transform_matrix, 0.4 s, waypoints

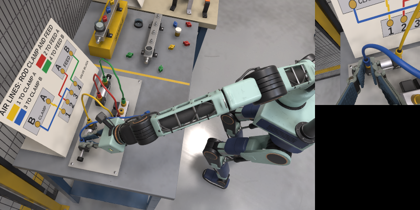R 594 608 87, 67 25 -70, 35 -94 0, 15. Camera 276 804 936, 19 -47 -86, -85 -52 10
matrix: 0.653 0.351 0.671 0.594 0.246 -0.936 0.250 0.608 0.716 0.002 -0.698 0.087; gripper: 0.015

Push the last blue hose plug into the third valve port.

matrix: 0.654 0.354 0.669 0.595 0.248 -0.935 0.253 0.608 0.715 0.000 -0.699 0.086; gripper: 0.027
